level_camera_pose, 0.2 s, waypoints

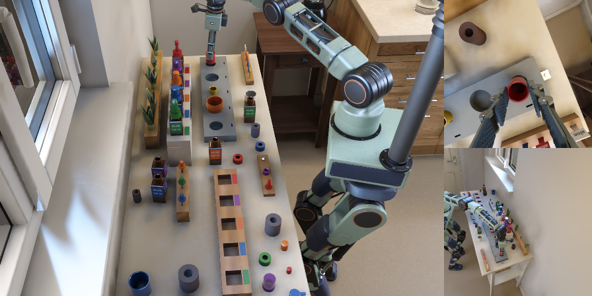R -42 978 1576, -10 100 1, 11 0 99, 38. Base. Camera 1067, 0 69 72, 100 0 0
R489745644490600501511500599038 B500500500

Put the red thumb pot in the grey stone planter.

R489745644490600501511500599034
